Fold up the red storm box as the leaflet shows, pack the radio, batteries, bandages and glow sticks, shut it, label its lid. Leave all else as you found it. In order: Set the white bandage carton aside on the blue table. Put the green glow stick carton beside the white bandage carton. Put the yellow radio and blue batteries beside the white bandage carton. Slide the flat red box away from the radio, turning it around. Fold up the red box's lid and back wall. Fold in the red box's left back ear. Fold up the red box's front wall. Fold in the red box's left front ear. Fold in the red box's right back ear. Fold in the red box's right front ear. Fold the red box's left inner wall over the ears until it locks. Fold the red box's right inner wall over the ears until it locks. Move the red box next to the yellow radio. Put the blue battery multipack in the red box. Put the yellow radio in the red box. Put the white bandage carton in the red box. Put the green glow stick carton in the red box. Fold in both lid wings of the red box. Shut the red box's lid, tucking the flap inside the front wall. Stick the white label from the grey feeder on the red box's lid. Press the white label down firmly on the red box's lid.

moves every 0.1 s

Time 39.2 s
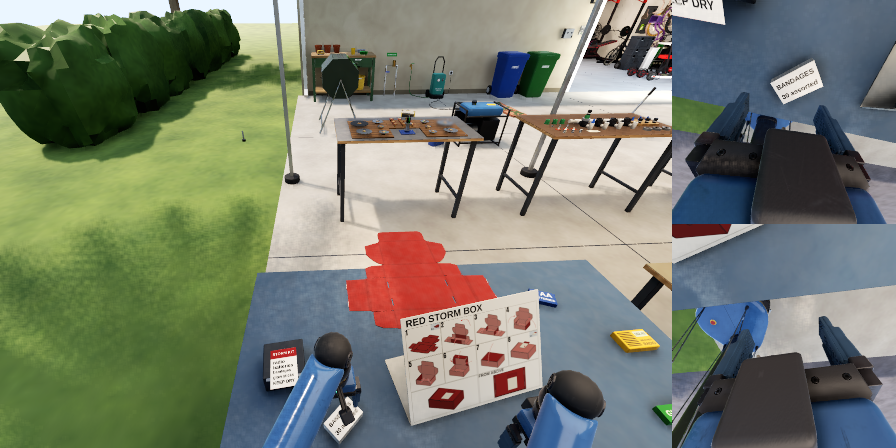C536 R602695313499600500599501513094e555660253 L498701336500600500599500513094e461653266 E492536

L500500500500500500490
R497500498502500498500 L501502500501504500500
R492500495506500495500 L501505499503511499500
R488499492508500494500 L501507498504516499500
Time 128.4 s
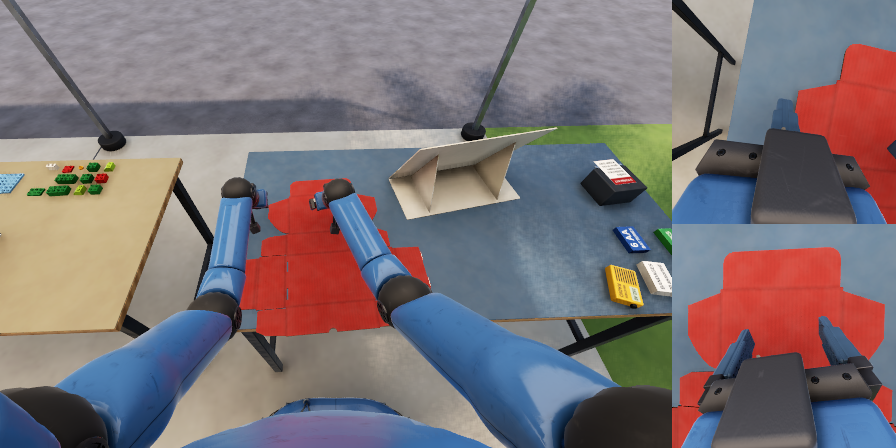C554 R492688409485581556597500526094e530630301 L435690407495585553600500509000e443638296 E500554

hold
hold
hold
hold
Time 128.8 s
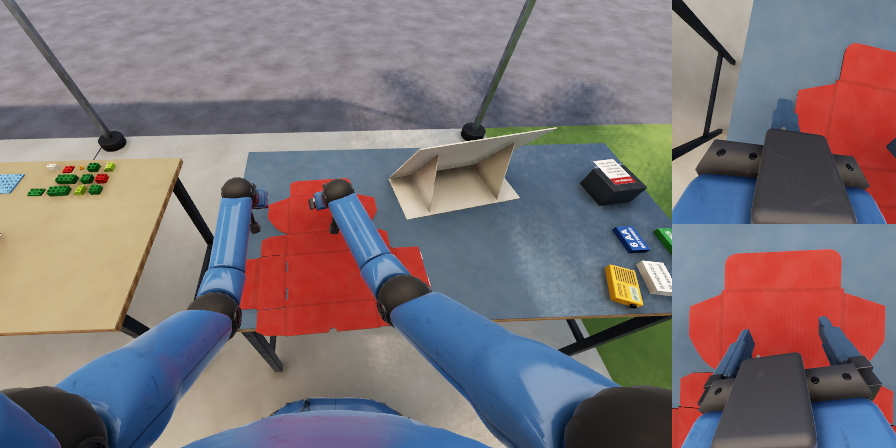C554 R492688409485581557596500526094e530631302 L435690407495585553600500509000e442638296 E500554

R500501501
R500501501
hold
hold
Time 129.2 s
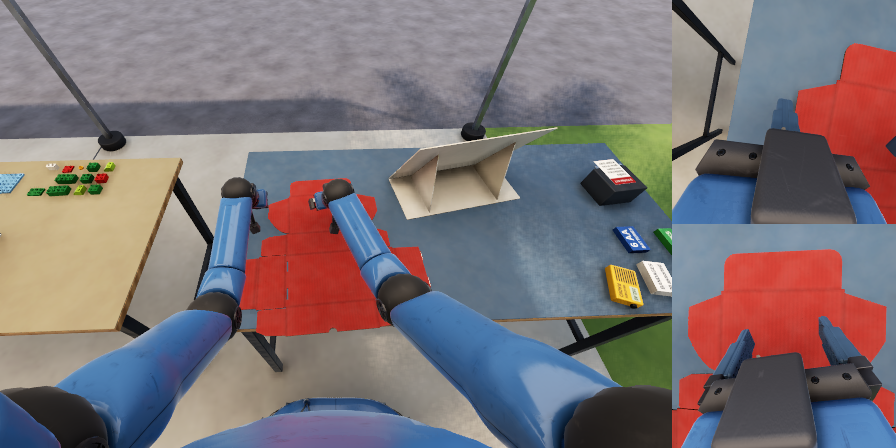C554 R492688409485581557597500526094e530630302 L435690407495585553600500509000e443638296 E500554

R501509499 L503507500
R500518499 L505514500
R500519499 L505516500
R500516500 L504514500
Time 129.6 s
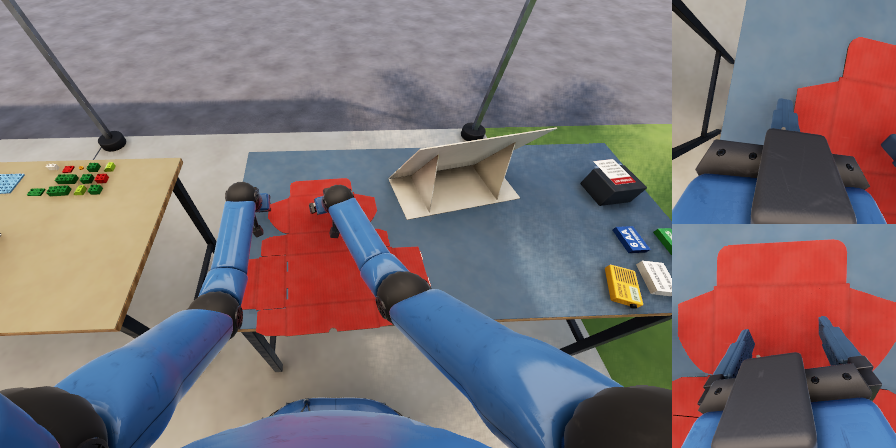C554 R492694409485581557597500526094e530629303 L437695407495585553600500509000e443638296 E500554

R500516500 L503509499
R500515500
R499509500
hold
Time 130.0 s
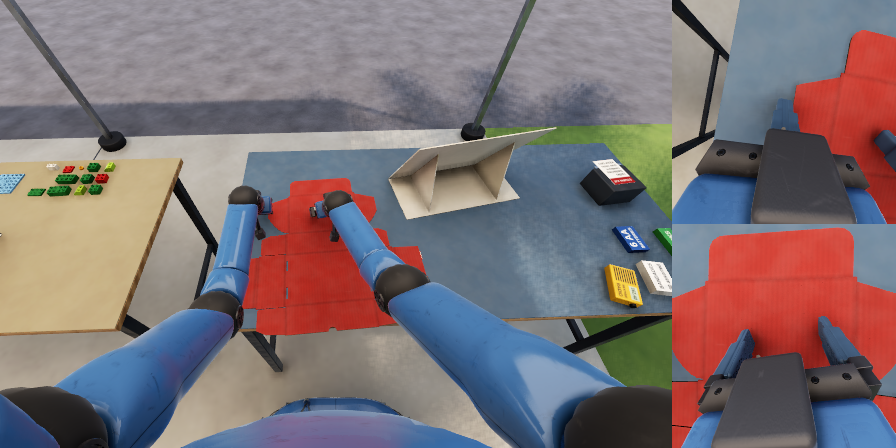C554 R492699410484580557597501526094e529627306 L438697407495585553600500509000e443638297 E500554

hold
hold
hold
hold
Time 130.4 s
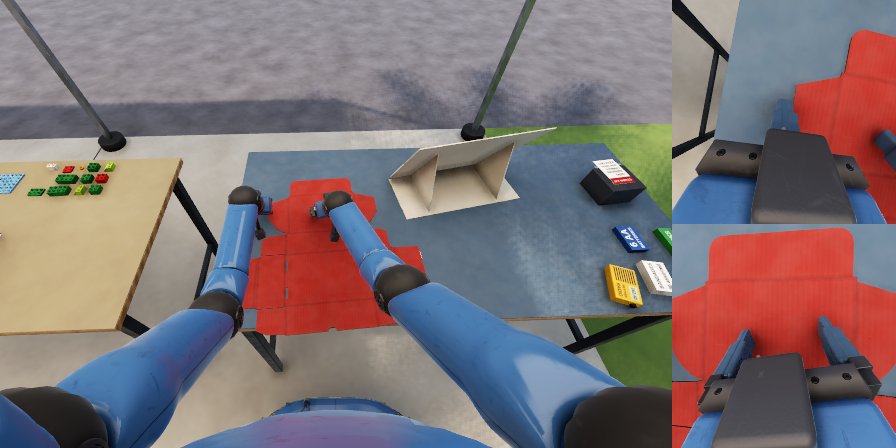C554 R492699410484580557597501526094e529627306 L437697407495585553600500509000e443638297 E500554

hold
L499501502
hold
hold
hold
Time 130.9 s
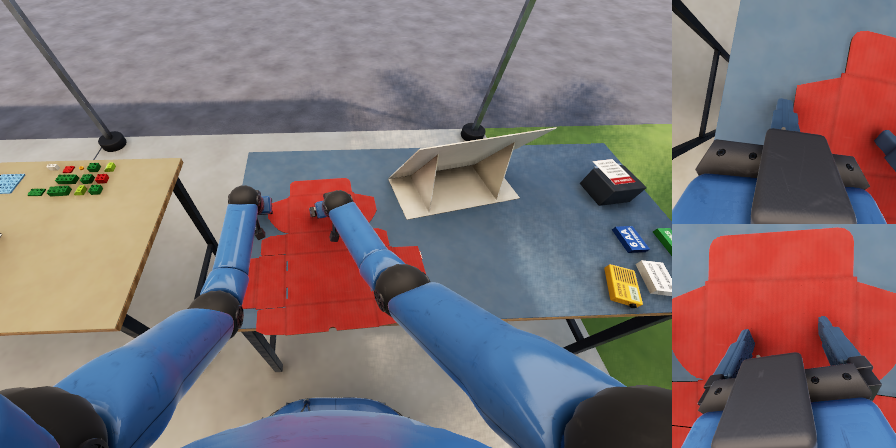C554 R492699410484580557597501526094e529627306 L437697407495585553600500509000e443638297 E500554

L501504502
L502507503
L501508503
L501507502
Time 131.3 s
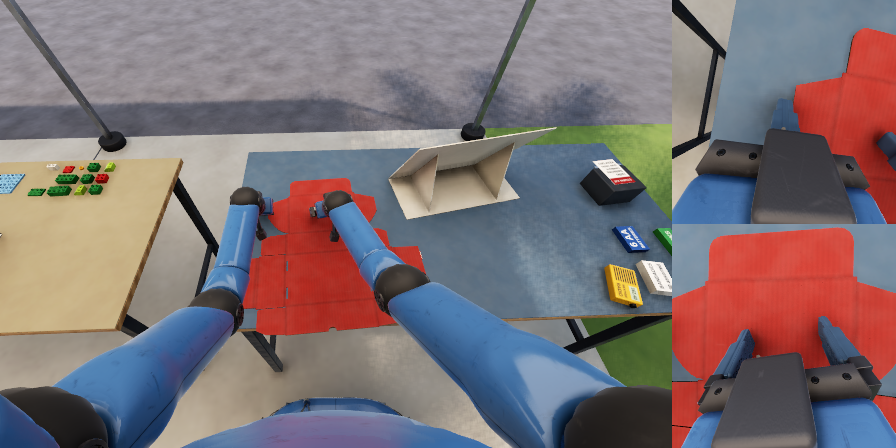C554 R492699410484580557597501526094e529627306 L438699408495585553600500509000e443637298 E500554

L505504502
L508501502500500499500
L507495502500500494500
L505487501501500488500
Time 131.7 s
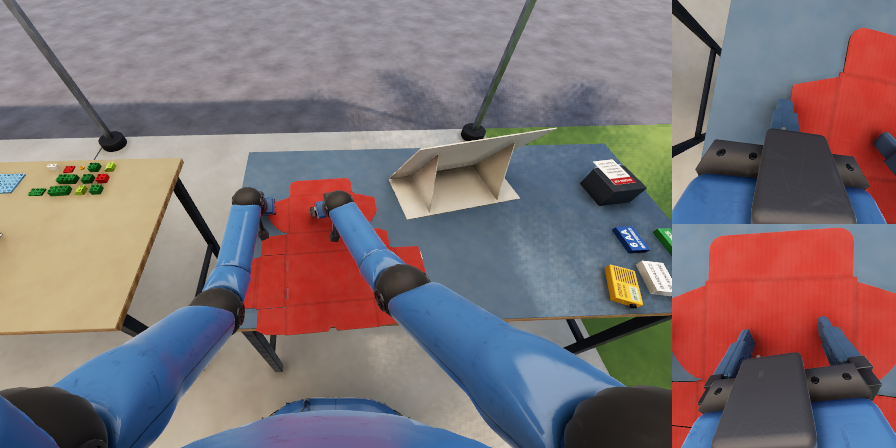C554 R492699410484580557597501526093e529627306 L440699408498585553599497510000e444637298 E500554

L506484501504500484500
L508484501506500483500
R500507498 L510485502507499482500
L510488502507499482500
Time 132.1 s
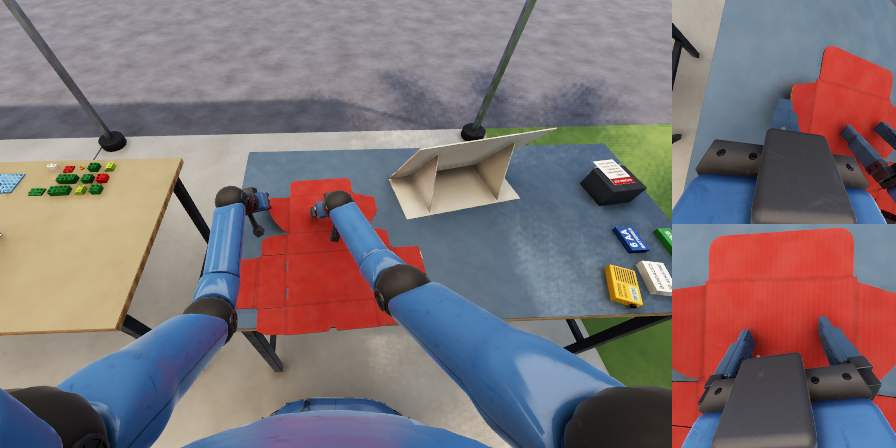C554 R492699410484580557597501526093e529627306 L442691408517578560596472509000e440640294 E500554

L500496501505499485500
R500505498 L488505500502500488500
R501493496 L485512499501500491500
R502480493 L488516499501500493500
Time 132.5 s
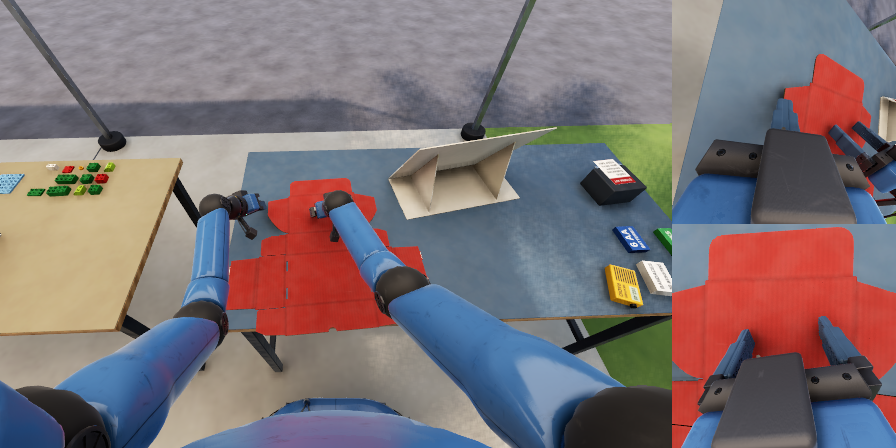C554 R492698408484581556597500526094e529629303 L439692408530571563589455508000e436640292 E500554

R502476490501500500500 L494516498500500495500
R505483483501499500500 L498512499500500497500
R509492469502499500500 L499506499
R512497456503499501500
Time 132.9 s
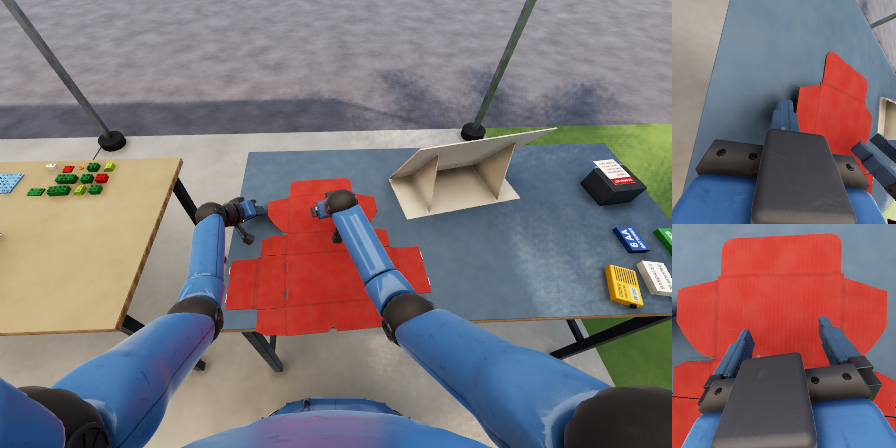C554 R494690401484580558596500527094e534638292 L437698407534569564586450508000e434639294 E500554

R513500450503498501500 L500500499
R513500450503498501500
R512501449503498501500
R512501449504498501500 L500500500
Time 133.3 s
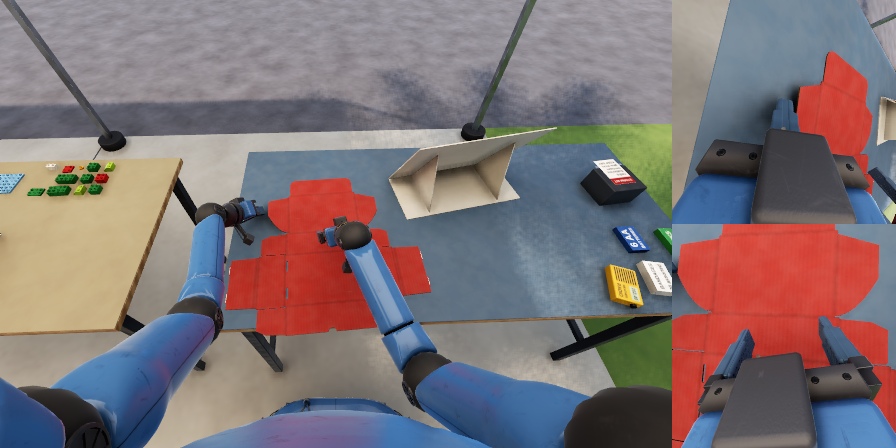C554 R500690379481577561595500530094e542650269 L437698407534569564586450508000e434639294 E500554

R513501450504498501500
R513501450503498501500
R512501450503498501500
R512501451503498501500
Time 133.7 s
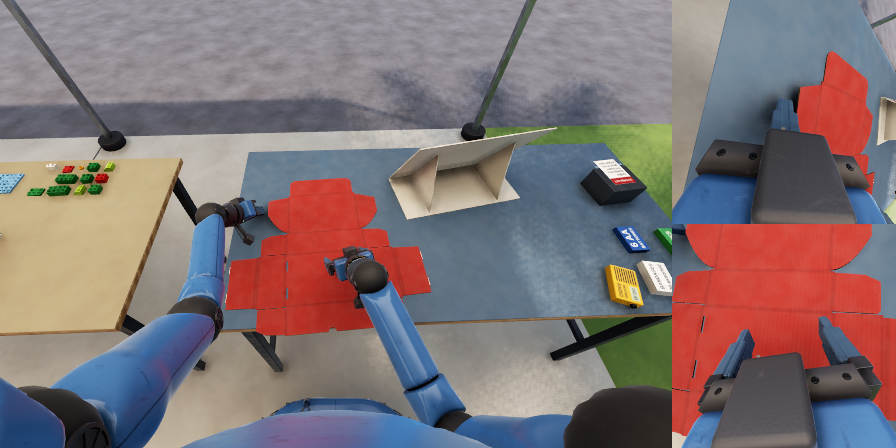C554 R505690356478573564594500533094e552654246 L437698407534569563586450508000e434639294 E500554

R512503453503498501500
R510506459502499501500
R506513474501499501500
R502519490
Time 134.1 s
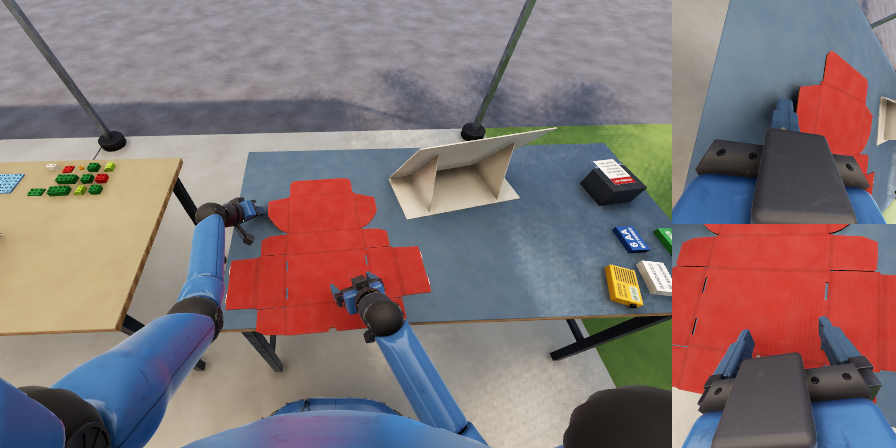C554 R509693340475571566594500535094e561653230 L437698408534569564586450508000e434639295 E500554

R500519498
R500515501
R500508501
R501506500500500499500
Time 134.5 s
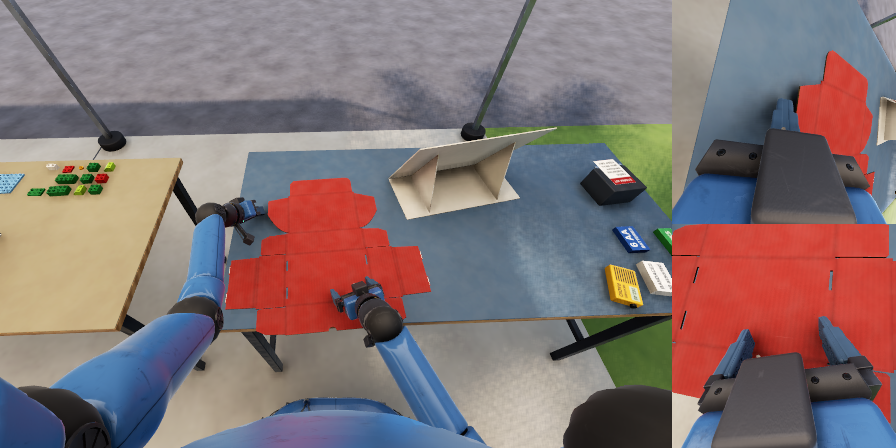C554 R509698339474570567594501535094e561653230 L437698408534569564586450508000e434639294 E500554

hold
hold
hold
R501506499
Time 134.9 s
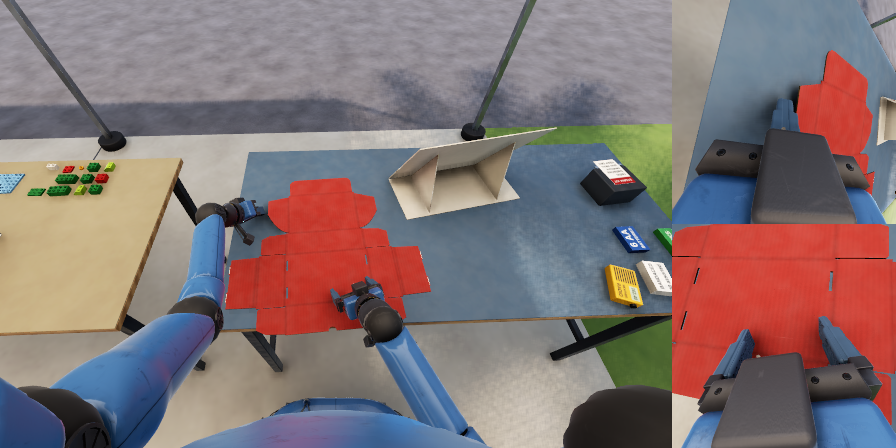C554 R509698340474570567594501535094e561653230 L437698407534569564586450508000e434639294 E500554

L504500501502499496500
L511500502505498490500
L512499503505497488500
L507497505503498488500
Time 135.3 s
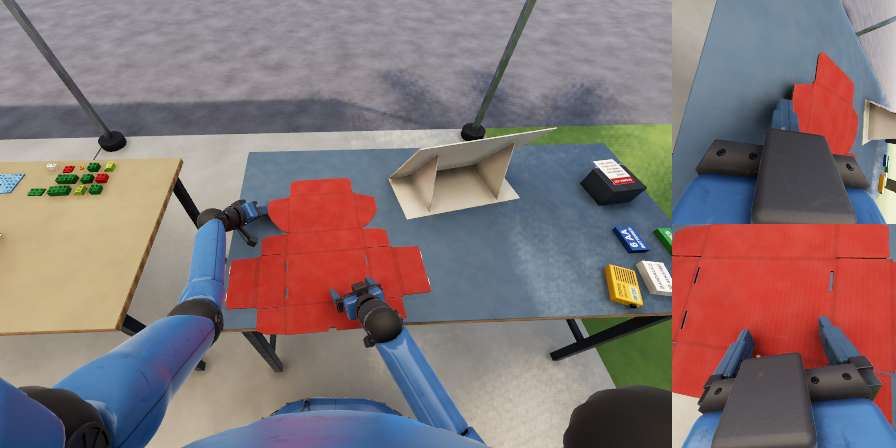C554 R509698340474570567594501535094e562653230 L440698408540562568580440508000e434639294 E500554

L506496509502500487500
L506494514501501484500
L506492513501500482500
L506490506502499482500
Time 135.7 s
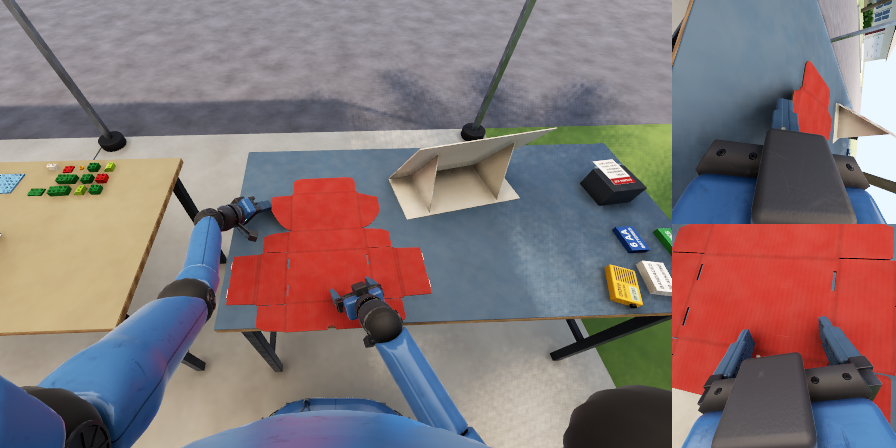C554 R509698339474570567594501535094e562653230 L443695413553549569564423506000e430632302 E500554

L508491500502499483500
L510491498502499484500
L511493498502499488500
L510496499501500493500
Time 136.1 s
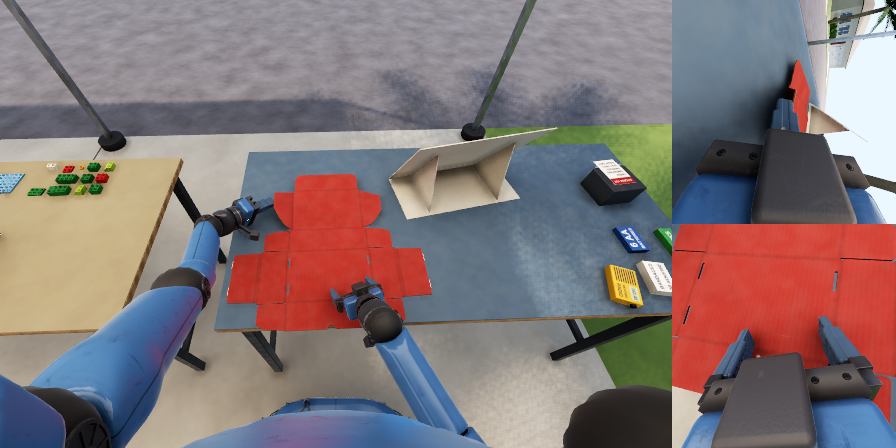C554 R509698340474570567594501535094e562653230 L446691413561534572544411504000e429630305 E500554

L510501501500501499500
L508506503499501507500
L507509503498500513500
L506510504498500515500
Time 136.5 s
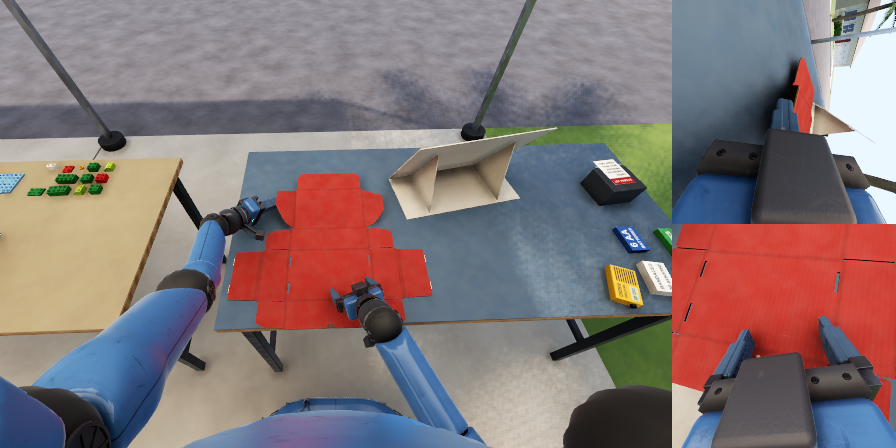C554 R509698339474570567594501535094e562653229 L450693413558539571551414505000e432631303 E500554

L506510504499501514500
L506509504499501512500
L506508499497502508500
L506505490496504503500
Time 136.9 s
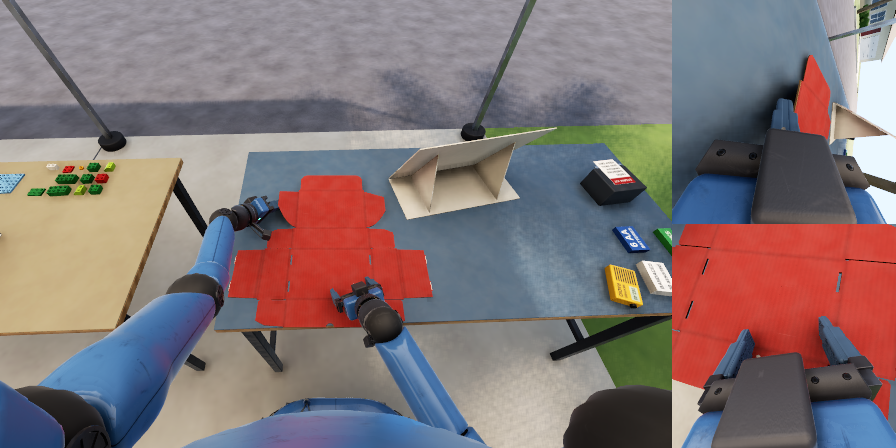C554 R509698339474570567594501535094e562653229 L452697414552551569565425506000e435632303 E500554

L506502483495506499500
L506501480495506498500
L506500481495506498500
L506501481494507498500
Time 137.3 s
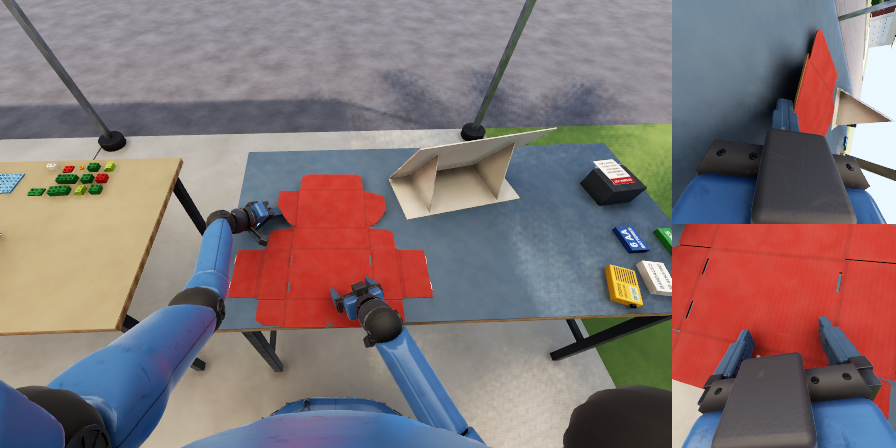C554 R509698340474570567594501535094e562653230 L455698406559554560564424506000e435636298 E500554

L506500482494508498500
L507501482494507498500
L505498490497504497500
L503493504501500496500
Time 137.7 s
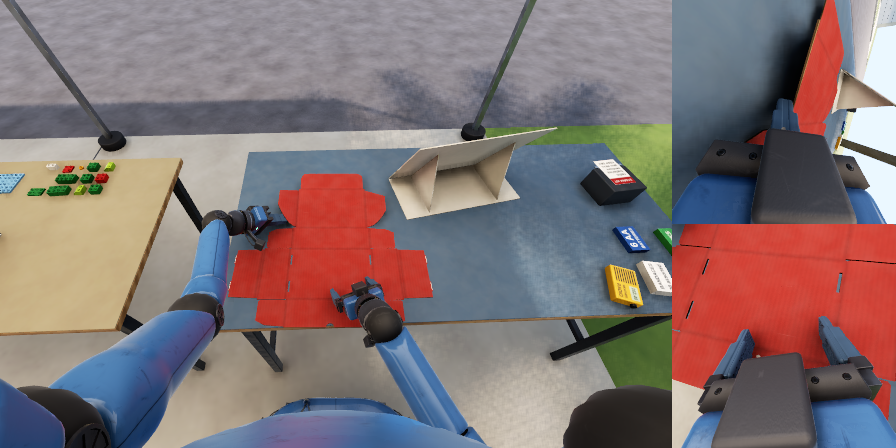C554 R509698339474570567594501535094e562653229 L457698399566556550562422506000e434638296 E500554

L502486510504497493500
L500477509504495489500
L500471503503497485500
L501468497502500483500
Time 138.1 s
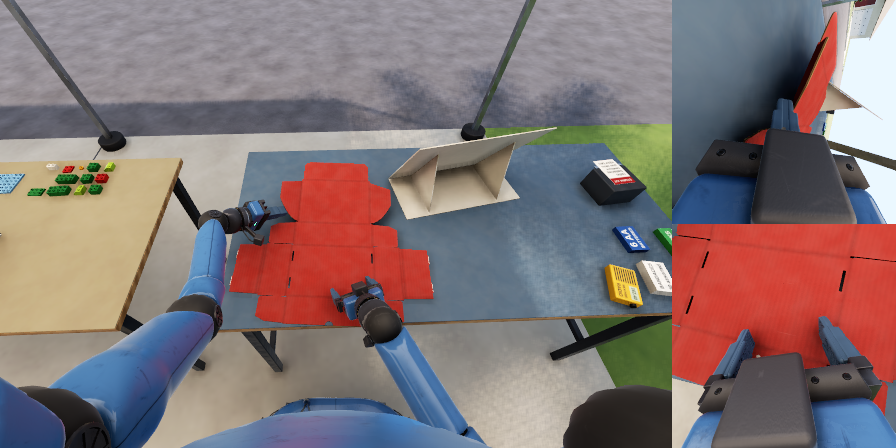C554 R509698340476569568594499534094e562653230 L457689402571543556549413505000e433638295 E500554

L502469491500503483500
L503471487498508486500
L504474482497512489500
L504477476497514491500
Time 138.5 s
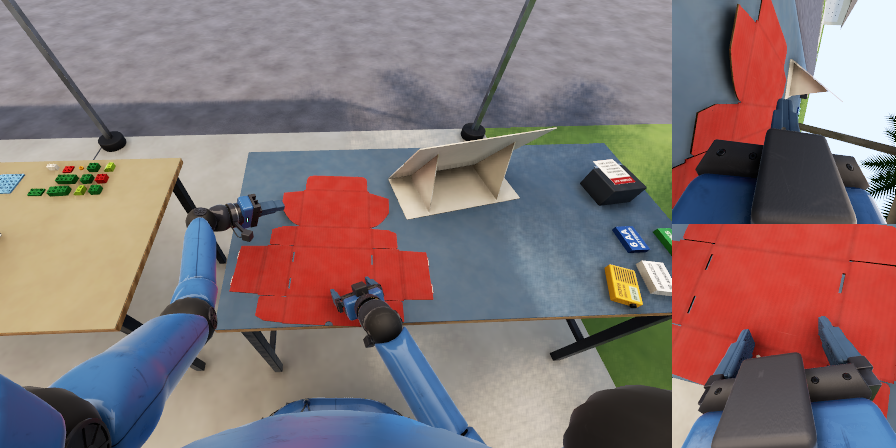C554 R509698339475570567594500535094e561653229 L459676396584528547530405503000e431638294 E500554

L504481470497515493500
L505485466496516495500
L506490462496516497500
L506495458496514500500
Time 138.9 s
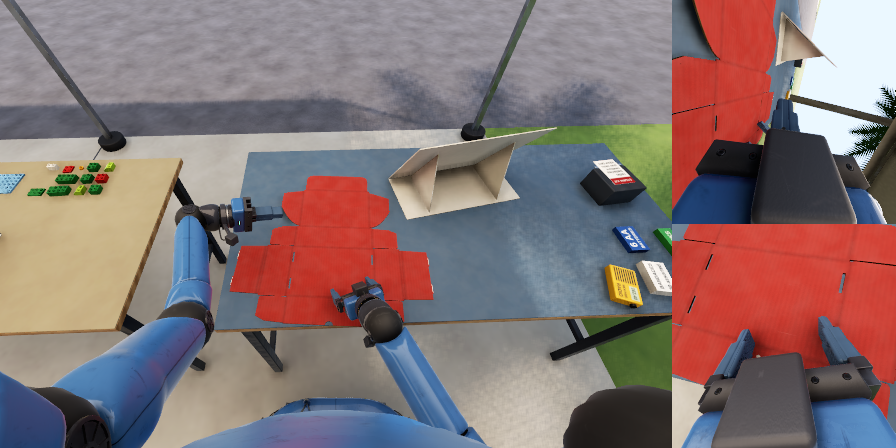C554 R509698340475570567594501535093e561653230 L461668381594523525523403502000e430640292 E500554

L505500455497511502500
L505504454498508503500
L505509454498505504500
L504515455498502506500
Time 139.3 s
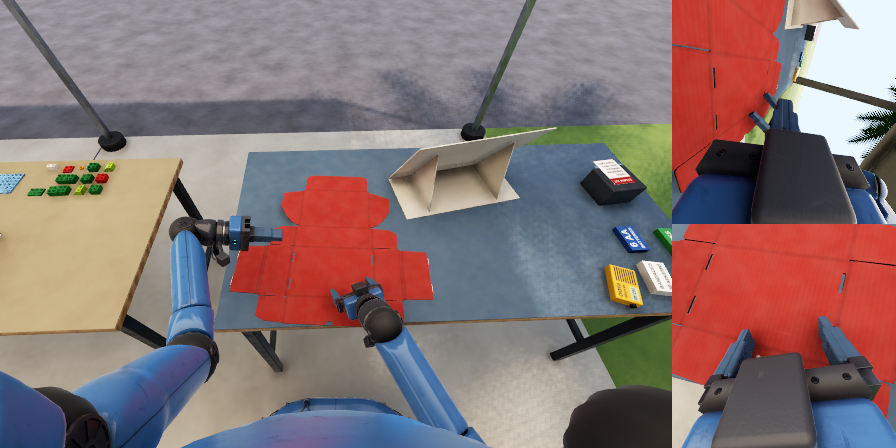C554 R509698340475570567594501535093e561653230 L463670361595528513528404502000e434647278 E500554

L503521459499501507500
L503526464499501507500
L502514484500500503500
L499490515500500497500
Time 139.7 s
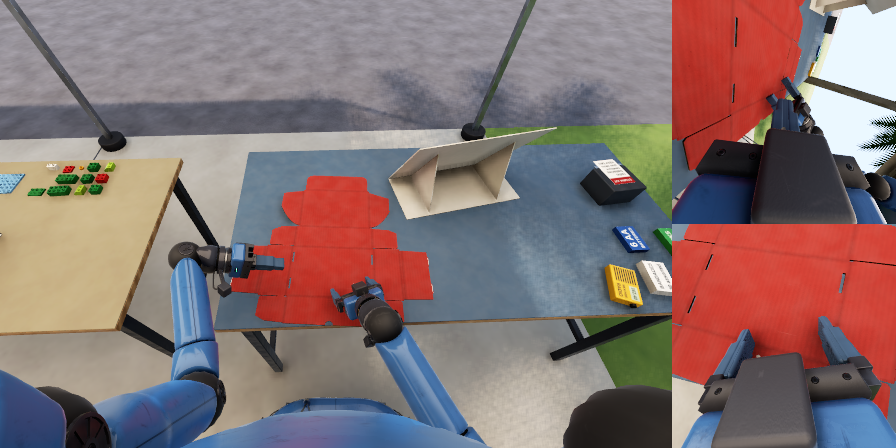C554 R509698340475570567594501535094e561653230 L464678347592536513536407503000e438652265 E500554

L496476539500500493500
L495478548500500492500
L494486548501499493500
L494493546502497496500
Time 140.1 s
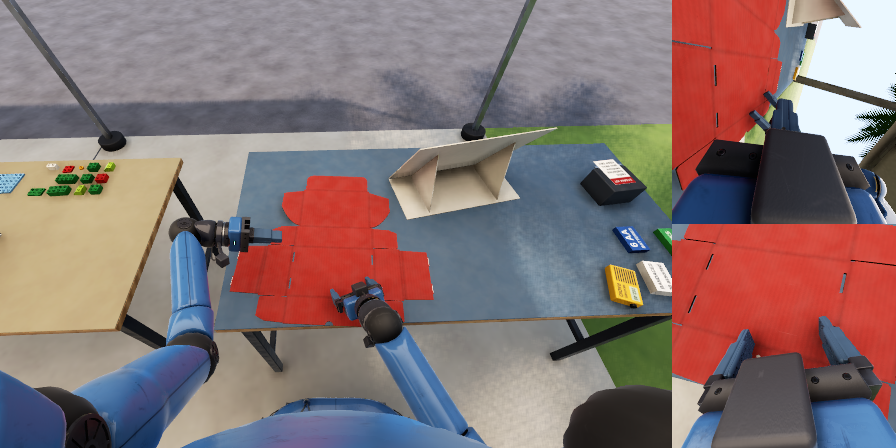C554 R509698339474570567594500535094e562653229 L462669365596526513526403502000e432645282 E500554

L494499541502494498500
L494504535502491499500
L494507530502489500500
L494509526503489501500
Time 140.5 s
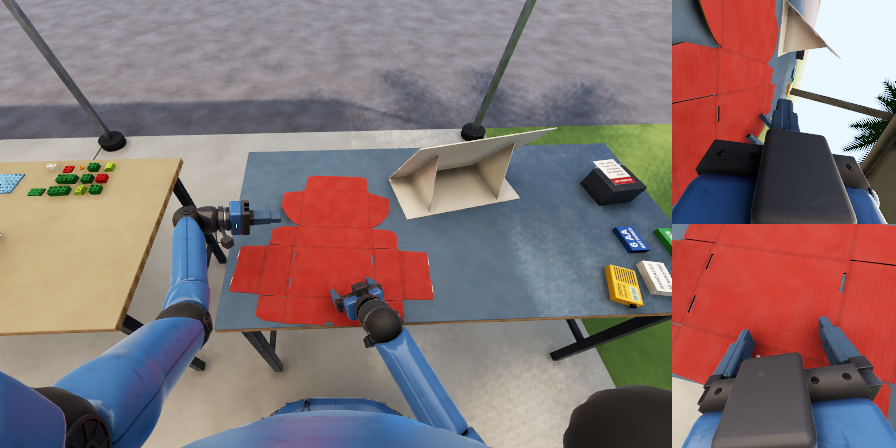C554 R509698339474570567594500535094e562653229 L459670381594523525523403502000e429639292 E500554

L495511523503489501500
L495512521502489502500
L496514521502489504500
L496516521503488506500
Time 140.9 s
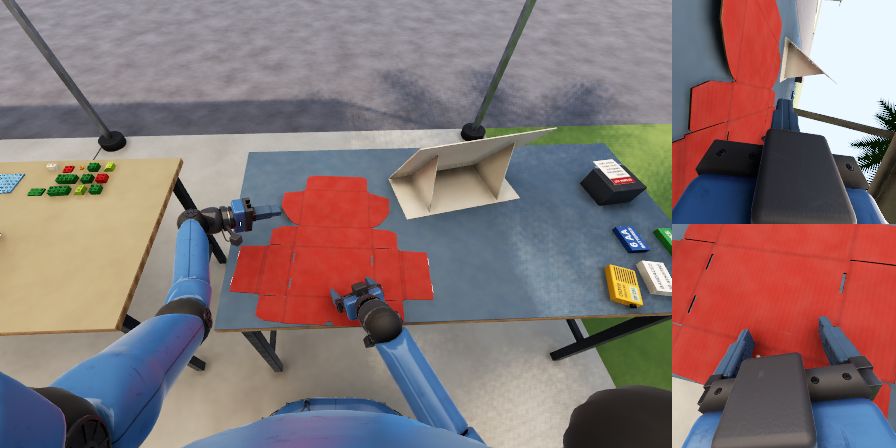C554 R509698339474570567594500535094e562653230 L457675391588524541526403502000e429638294 E500554

L491518515501491509500
L482520504499498513500
L479522496497502517500
L482525490496503518500
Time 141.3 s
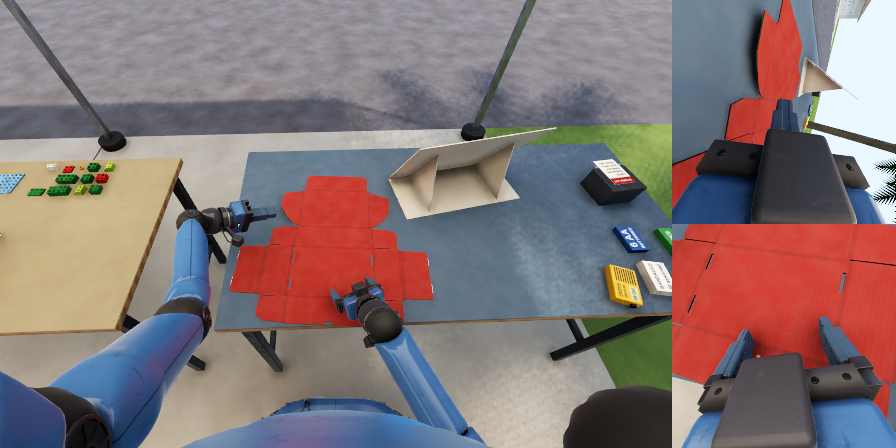C554 R509698339474570567594500535094e561653230 L451683393579540545543410504000e429638294 E500554

L488527485496503517500
L492528483496504517500
L495525485497503515500
L497518490498502511500
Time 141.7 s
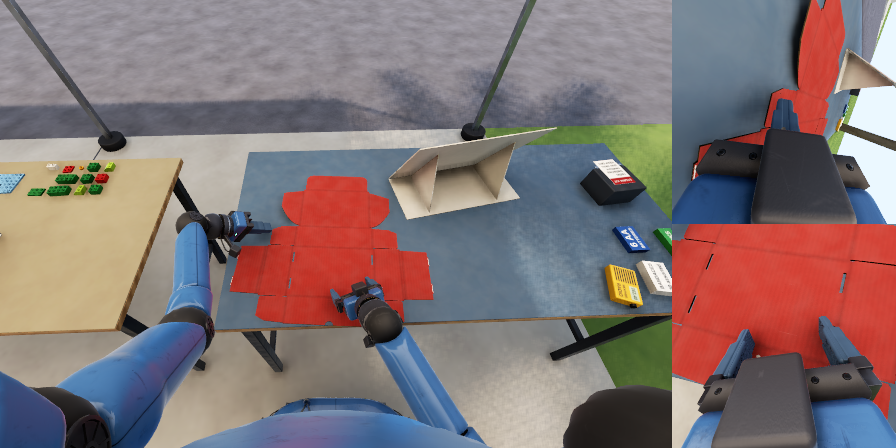C554 R509698339474570567594500535094e561653230 L447695386569561539564424506000e431641290 E500554

L498511494498501507500
hold
hold
L500500501
hold
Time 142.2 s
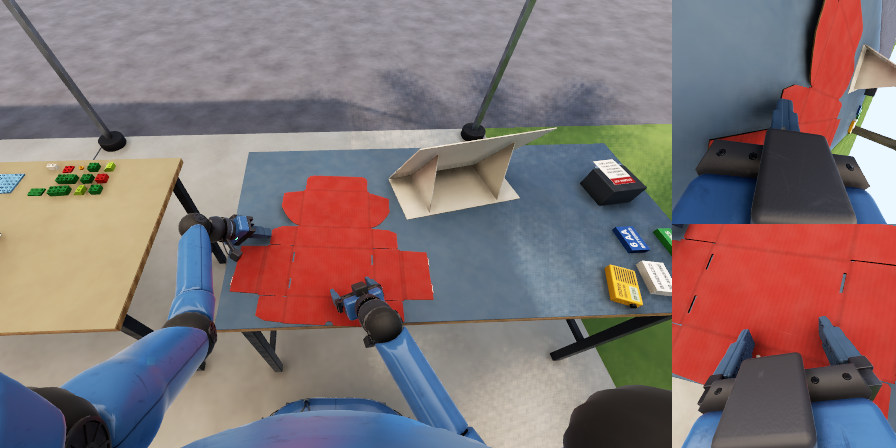C554 R509698339474570567594500535094e562653230 L446698385565566537569428507000e432642288 E500554

hold
hold
L501500501
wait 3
R501505500 L500500500
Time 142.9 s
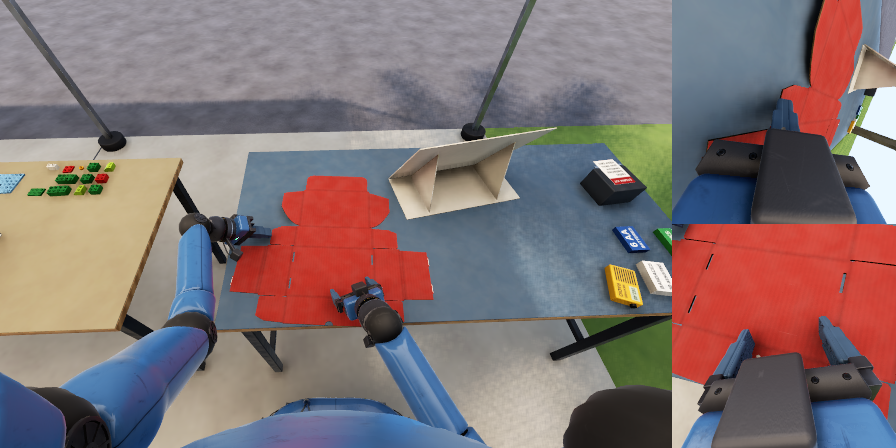C554 R509698339474570567594500535094e562653230 L446697385565566537569428507000e432642288 E500554

Re500505501 Le501506499
Re500510501 Le501511498
Re500514501 Le501516497
Re500517501 Le501518498
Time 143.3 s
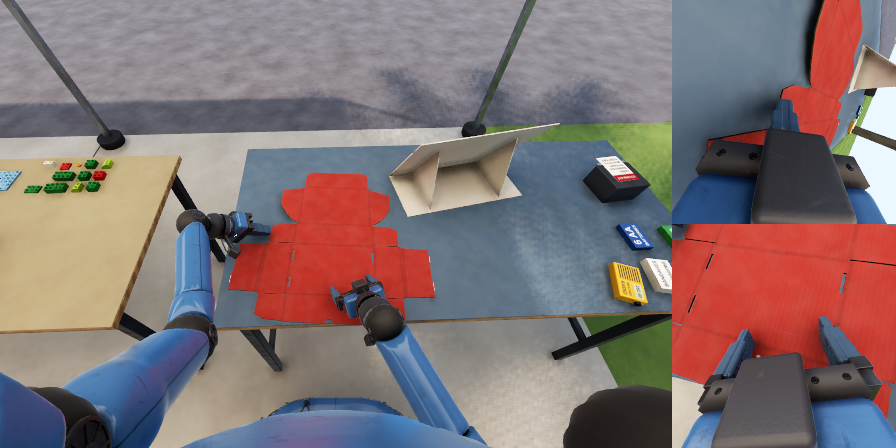C554 R509694339474570567594500535094e562652229 L446693385565566537569428507000e432642287 E500554

Re499518501 Le501519498
Re499517502 Le501518499
Re499515502 Le500515499
R501506500e499511502 Le500511500
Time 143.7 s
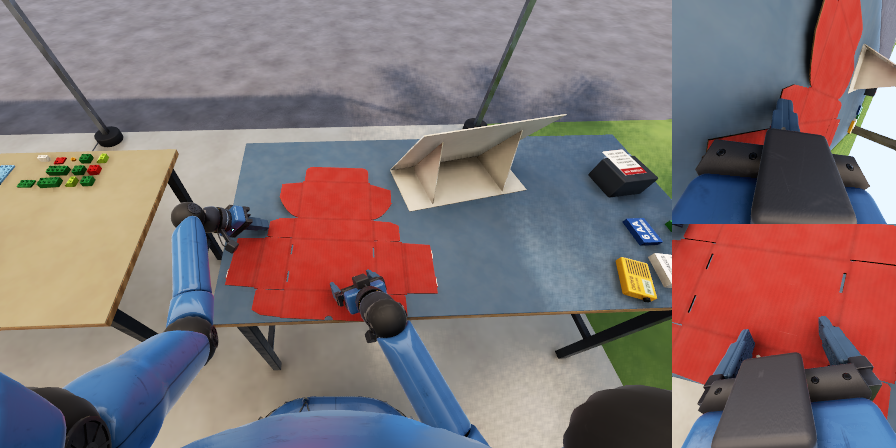C554 R509687339474570567594500535094e561652230 L446686385565566537569428507000e432642287 E500554

Re499507502 L500501501
hold
hold
hold
hold
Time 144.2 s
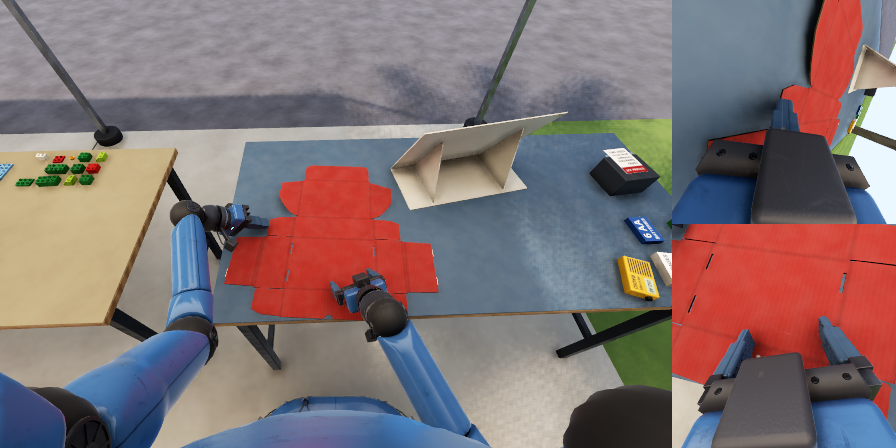C554 R509686339474570567594500535094e561653230 L446685385565566537569428507000e432643287 E500554

R502490499 L496489511504500505500
R503476500498501499500 L493480524507499509500
R501476511499502499500 L499482534508498510500
R498487524499502499500 L506490539508498510500
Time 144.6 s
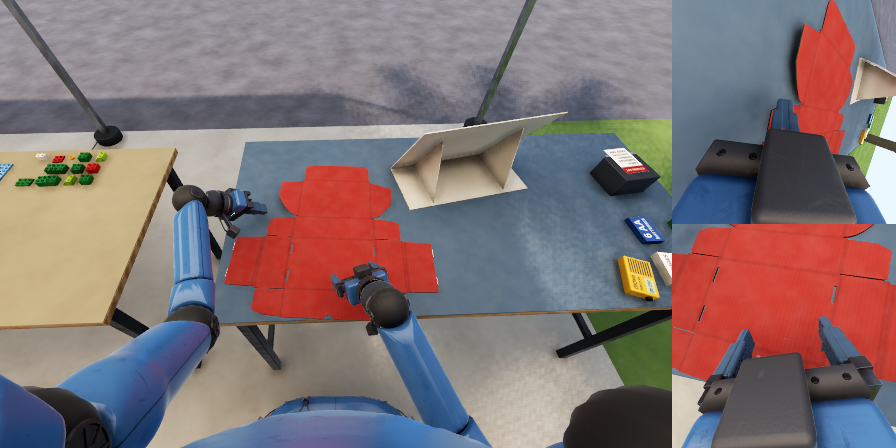C554 R509678342476571566594500534094e560653232 L445678396556569545577437501000e432641291 E500554

R496496539498503499500 L509495542508498510500
R495500550497504500500 L511498543508498510500
R495501555496505500500 L512500540507498509500
R495500554496505499500 L511502535506499507500
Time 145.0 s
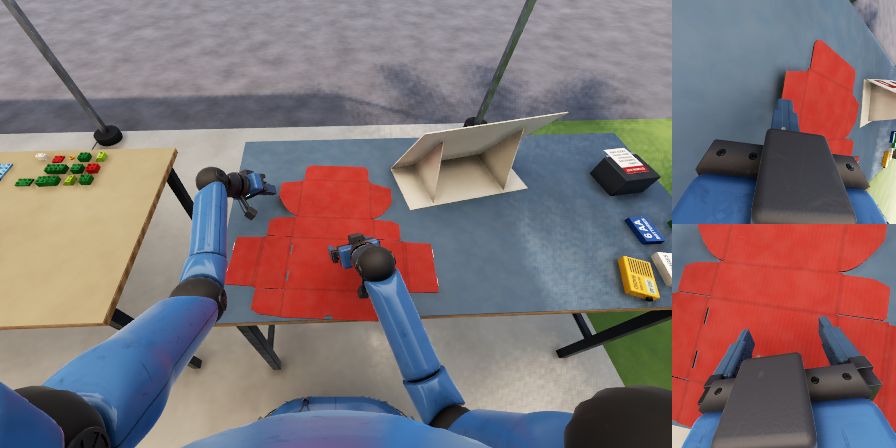C554 R507678364481575564596501528094e550654252 L450678413545571554585448497000e436633301 E500554

R495500553497505499500 L509506526
R495500553497505499500 L507509518501499501500
R495500553497505499500 L504506509
R494500553497504499500
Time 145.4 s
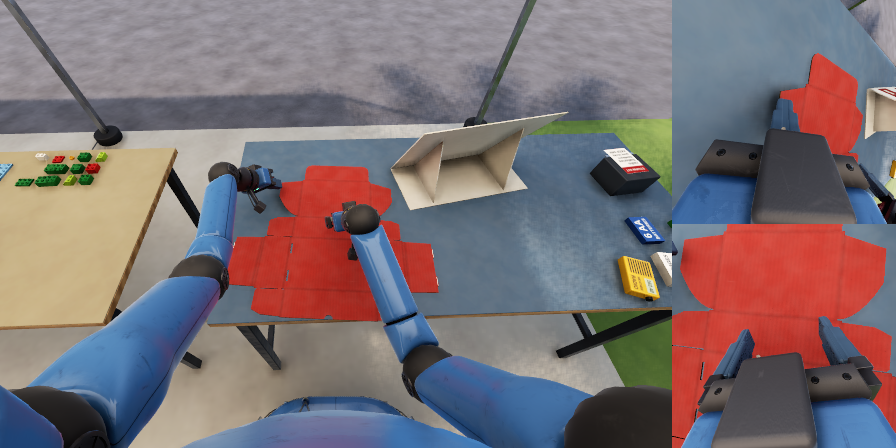C554 R505678388487578561598501520094e541648275 L453680420543571555587450496000e437626309 E500554

R494500553498504499500
R495500552498505499500
R496503544498504499500
R496507534498503500500
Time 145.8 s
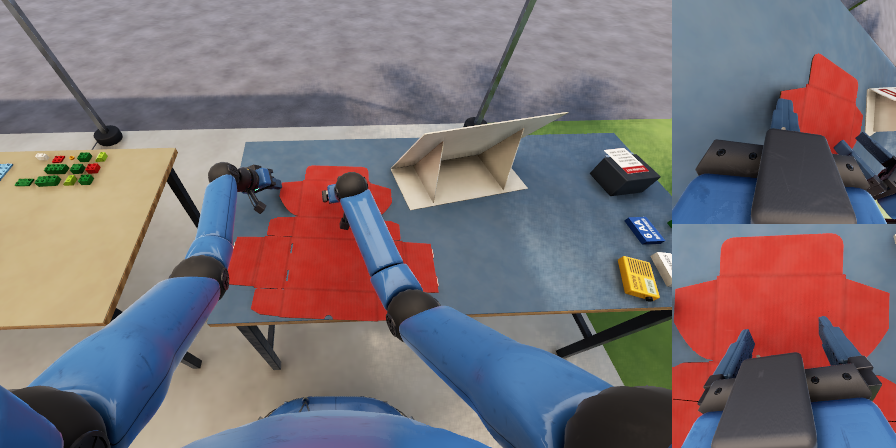C554 R503679409492580559599500514094e535636297 L453680420543571556587450497000e437627309 E500554

R497513520
R499517508
R500517501 L500500499
R500512500
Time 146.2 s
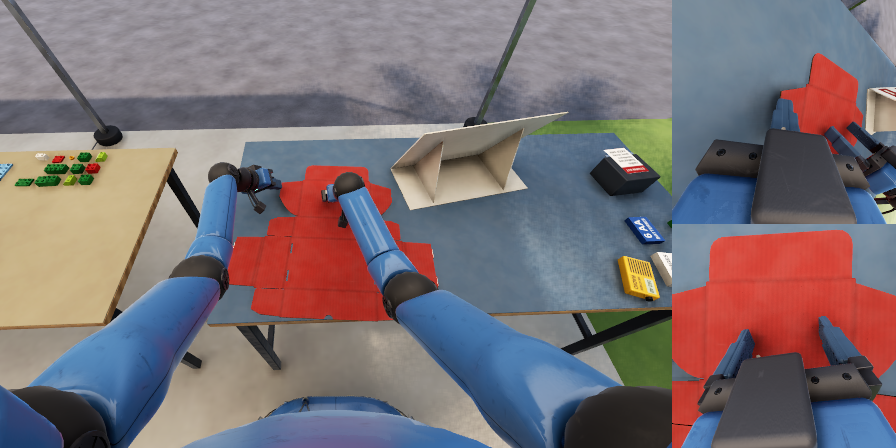C554 R503686413492581558599500513094e533630303 L453680420543571556586450497000e437627309 E500554

R500509500
R500509500
R500510500
hold
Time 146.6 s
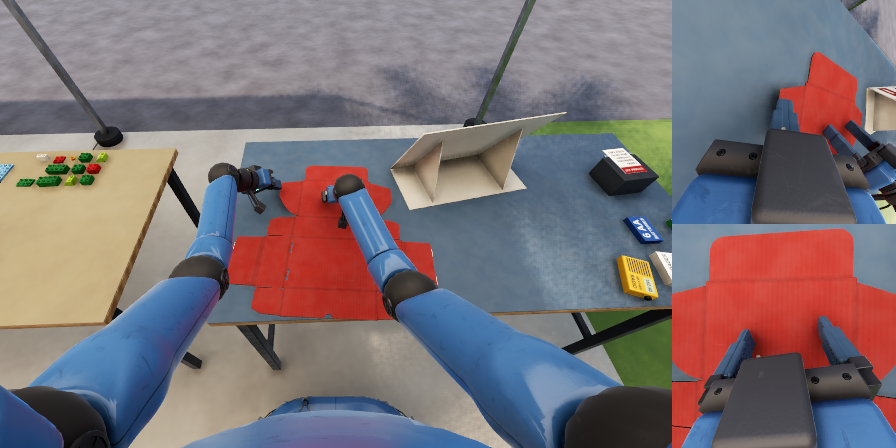C554 R502686414491580559599501513094e533630305 L452680421543571556586450496000e437627310 E500554

hold
hold
hold
L500502503
hold
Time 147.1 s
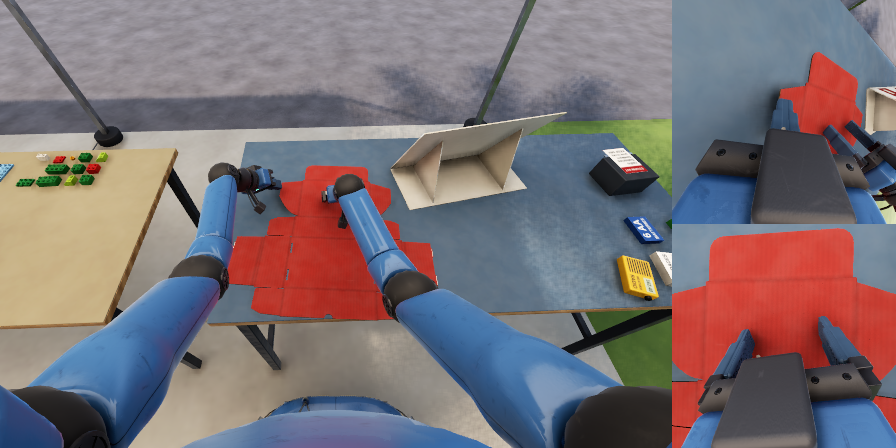C554 R502686414491580559599501513094e533630304 L452680421543571556586450496000e437626311 E500554

L499502503
hold
hold
hold
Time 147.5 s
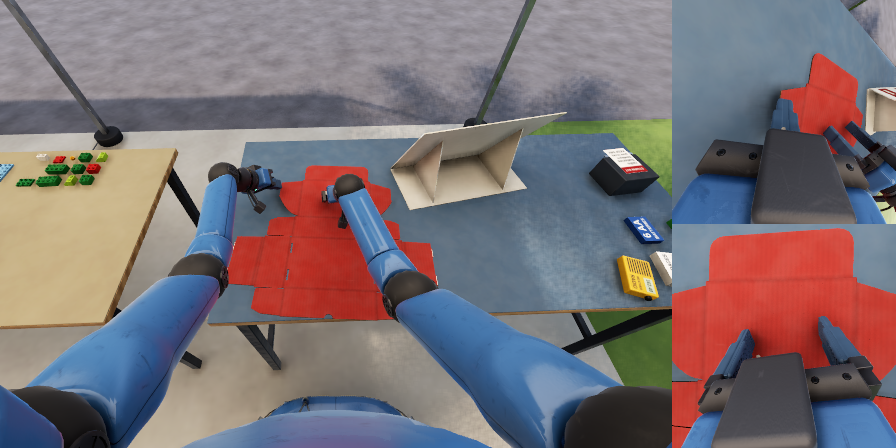C554 R502686414491580559599501513094e533630304 L452680421543571556586450496000e437626311 E500554

L501505502500500500524
L501508501
L501509501
L502509501
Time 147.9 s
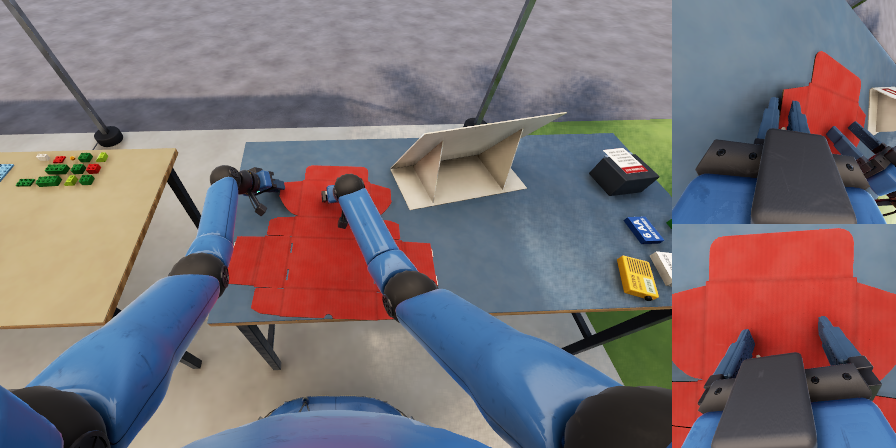C554 R502686414491580559599501513094e533630304 L453683421543571556586450496023e437626311 E500554

L506506502
L508502502
L507496501499500496500
L506492501499500493500
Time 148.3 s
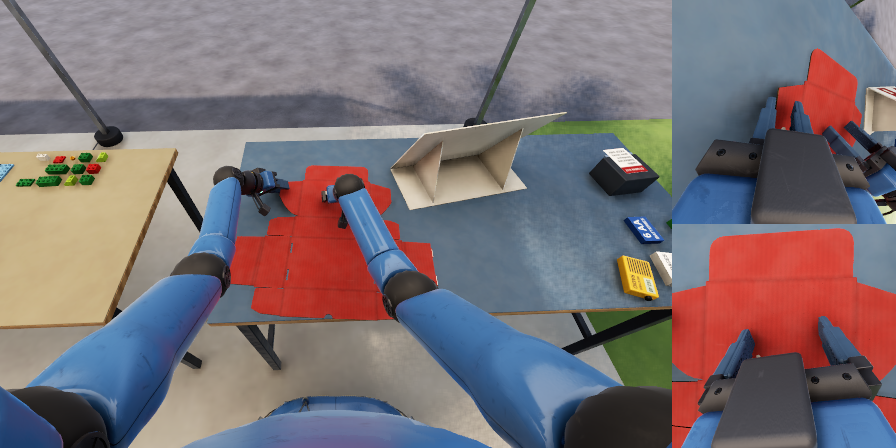C554 R502686414491580559599501513094e533630304 L456682421546569556585447497024e438626311 E500554

L506490502500500491500
L508492501500500491500
L511495501499500492500
L512498501499500492500
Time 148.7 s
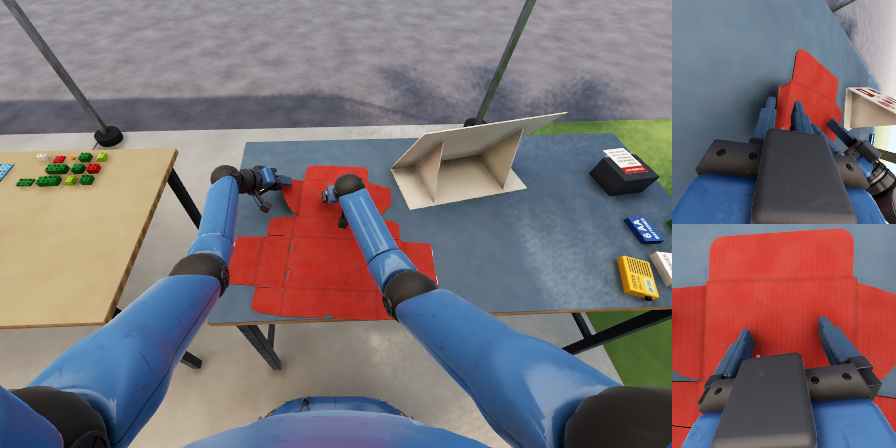C554 R503686414491580559599501513094e533630304 L460678421554563555577437497025e437626311 E500554

L512504501500501494500
L510509501500500497500
L507509501
hold
